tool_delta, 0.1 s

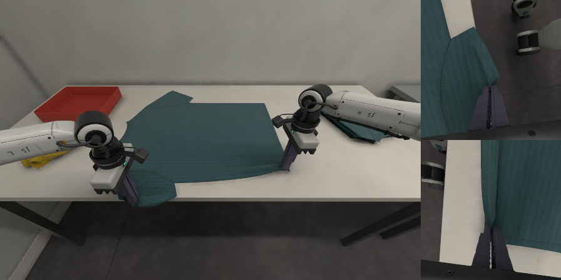R 268 483 357, 0 100 -7, 0 7 100, 4. L -237 483 236, 0 100 -8, -1 -8 -100, 3. Base. Head 0 45. Camera 1306, 0 71 71, 100 0 0

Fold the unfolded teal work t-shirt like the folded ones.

R500472502505500501496 L500529502495500500498 B500500500 E500500
